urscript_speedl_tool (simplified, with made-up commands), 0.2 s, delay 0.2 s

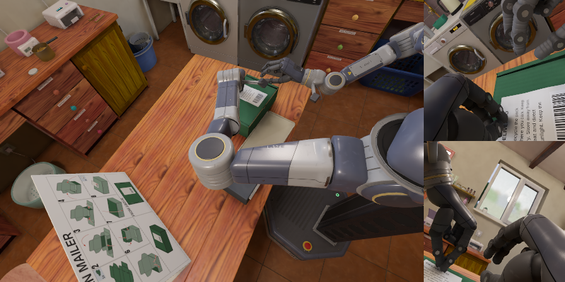R 154 588 612, -80 54 26, -46 -83 31, 14, tips 16 32 124, 24 61 126, 7 62 126, -10 40 66, -21 39 59. L 50 633 597, 2 99 15, -19 15 -97, 0, tips 16 -46 121, 24 -53 126, 4 -49 125, -10 -42 60, -21 -40 55. Base. Camera 1550, -9 87 49, 99 10 0

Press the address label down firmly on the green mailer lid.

right: speedl(in_tool([0.065, -0.047, -0.017, 0.28, -0.22, -0.01]), a=5)
right: rq_move(216)
right: set_thumb([0.000, 0.000, 0.000])
right: set_index([0.000, 0.000, 0.000])
right: set_middle([0.000, 0.000, 0.000])
right: set_ring([0.000, 0.000, 0.000])
right: set_little([0.000, 0.000, 0.000])
left: speedl(in_tool([-0.080, -0.040, 0.005, 0.00, 0.00, 0.00]), a=5)
left: rq_move(255)
left: set_thumb([0.000, 0.000, 0.000])
left: set_index([0.000, 0.000, 0.000])
left: set_middle([0.000, 0.000, 0.000])
left: set_ring([0.000, 0.000, 0.000])
left: set_little([0.000, 0.000, 0.000])
set_base([0.000, 0.000, 0.00])
